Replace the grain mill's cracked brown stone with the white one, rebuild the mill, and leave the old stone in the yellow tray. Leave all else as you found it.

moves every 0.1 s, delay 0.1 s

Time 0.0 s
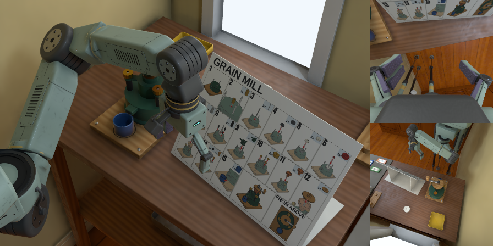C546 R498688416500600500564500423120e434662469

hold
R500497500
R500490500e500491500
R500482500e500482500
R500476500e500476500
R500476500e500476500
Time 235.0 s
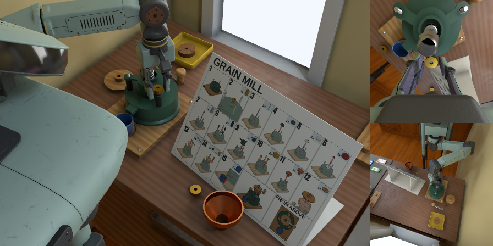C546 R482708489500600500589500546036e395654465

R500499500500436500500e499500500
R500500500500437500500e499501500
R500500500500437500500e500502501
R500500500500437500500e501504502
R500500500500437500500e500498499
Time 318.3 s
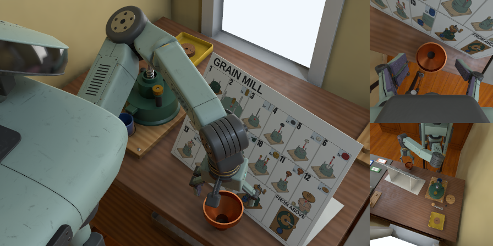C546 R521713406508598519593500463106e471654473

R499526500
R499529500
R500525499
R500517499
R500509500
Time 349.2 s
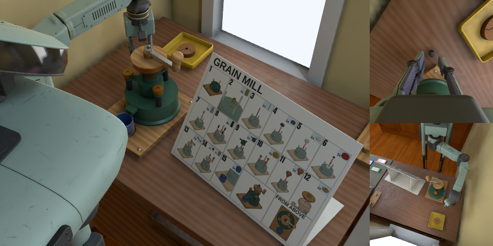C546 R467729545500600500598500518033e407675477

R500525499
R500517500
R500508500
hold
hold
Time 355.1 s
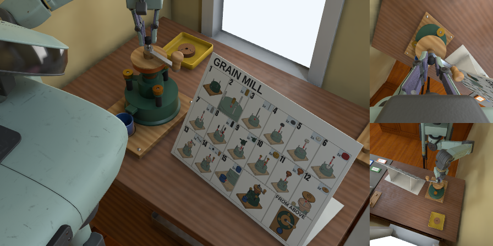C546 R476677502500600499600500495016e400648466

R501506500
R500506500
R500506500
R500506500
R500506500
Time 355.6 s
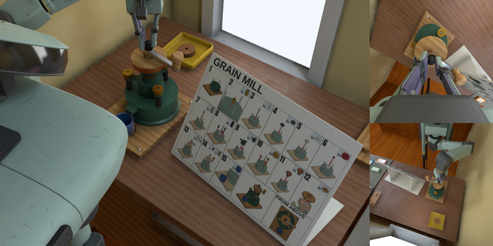C546 R476680502500600499600500495016e400650466

R500507500
R500508500
hold
hold
R500505501
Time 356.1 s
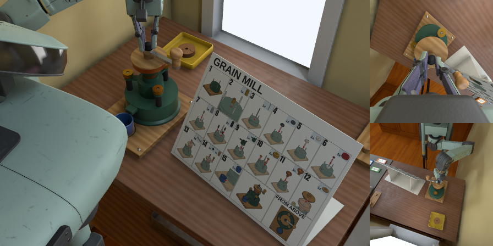C546 R476681502500600500600500495016e399651466

R500502502
R500499502
R500496502
hold
hold
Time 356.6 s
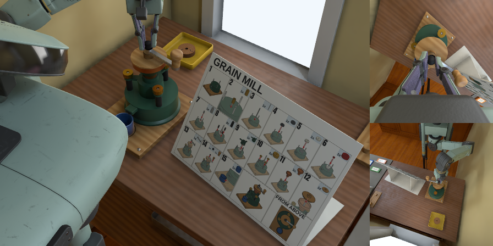C546 R476681503500600499600500495016e400650466

hold
R500500500
R500502500501500500516
hold
hold
hold
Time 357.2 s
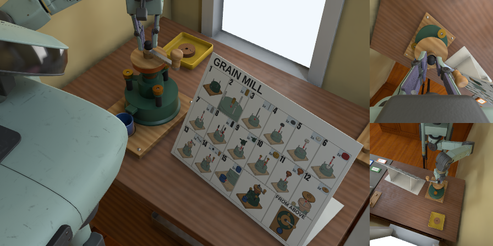C546 R476681503500600500600500495024e400650466

hold
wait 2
R500495500
R500488500
R499479499
R499473496500500500528
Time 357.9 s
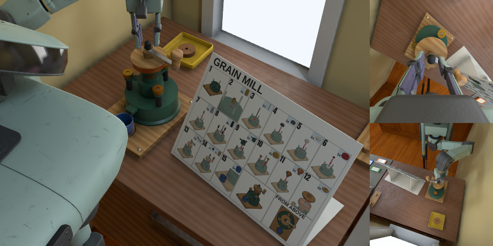C546 R476679503500600500600500495032e400649466

R496471488e501483491
R493471479
R489478469
R489487466
R491495472
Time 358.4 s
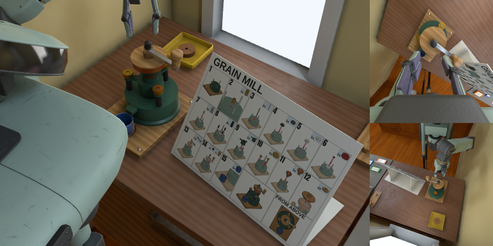C546 R473665495500600501600500495054e399642461

R494497481
R497499490
R499500497
hold
hold
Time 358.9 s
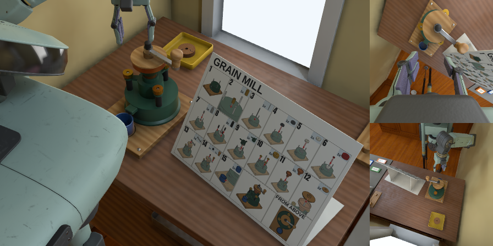C546 R471664486500600500600500495060e394642458

hold
hold
hold
hold
hold
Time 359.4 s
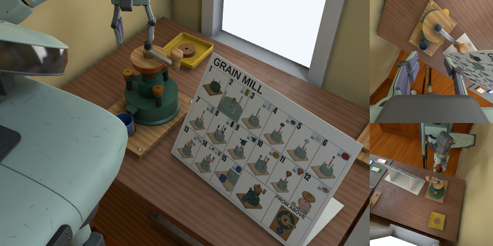C546 R471664486500600500600500495060e394642458

hold
hold
hold
hold
hold
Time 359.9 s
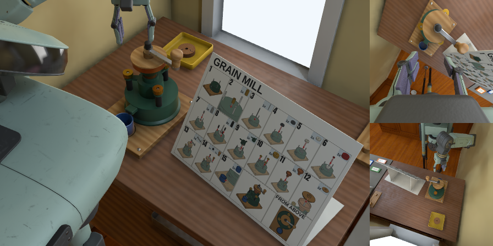C546 R471664486500600500600500495060e394642458

done
